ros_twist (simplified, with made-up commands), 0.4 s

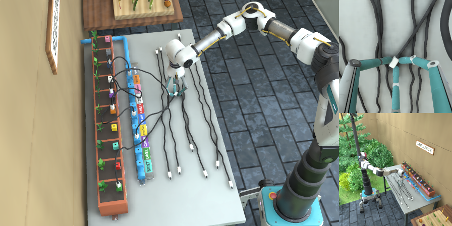R 611 -417 812, 0 0 -100, 89 -45 0, 16, tips 0 -16 200, 12 8 199, -11 8 199. Base. Camera 644 887 2294, 0 -62 -78, -100 0 0

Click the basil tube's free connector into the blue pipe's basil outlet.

twist: {linear: {x: -0.001, y: 0.003, z: -0.004}, angular: {x: -0.46, y: 0.18, z: 0.77}}
gripper: {position: 0.045}
thumb: {thumb_x: 0.000, thumb_y: 0.072, thumb_z: -0.035}
index: {index_x: -0.084, index_y: -0.050, index_z: -0.053}
middle: {middle_x: 0.083, middle_y: -0.050, middle_z: -0.053}
cmd_vel: {linear: {x: 0.000, y: 0.000}, angular: {z: 0.000}}
